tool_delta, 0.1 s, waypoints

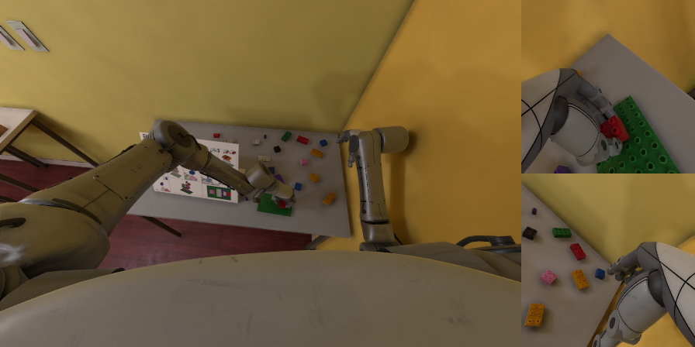R 345 627 459, 0 100 0, -7 0 100, 104, tips 9 -10 133, 25 112 135, 7 113 135, -11 113 131. L 100 822 310, 1 100 0, -98 1 18, 25, tips 15 -30 134, 25 -72 135, 6 -72 135, -11 -47 60. Base. Camera 852, 0 87 50, 100 0 0

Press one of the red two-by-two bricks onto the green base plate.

R500500500500500500500 L500500500500500500485t503463485i499518494m500520492r500501500
